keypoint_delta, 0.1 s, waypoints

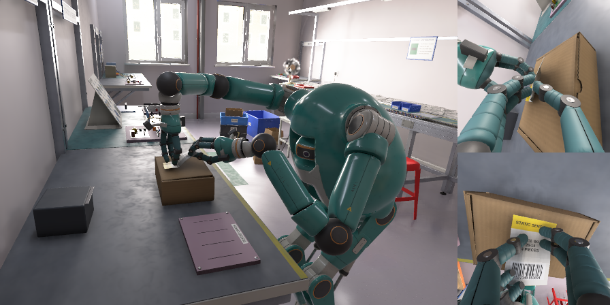R -167 337 956, 2 100 2, -53 0 85, 17, tips 0 -18 146, 12 17 147, -12 17 147. L -95 315 956, -86 26 43, 42 84 34, 0, tips 0 5 145, 12 -6 147, -12 -9 146. Base. Camera 440, 1 31 95, 100 -4 0

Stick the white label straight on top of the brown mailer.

R500506500498500504502500496t500501499i500500500m500500500 L500500500502503501498495498t500492496i500509496m500506498 B500500500
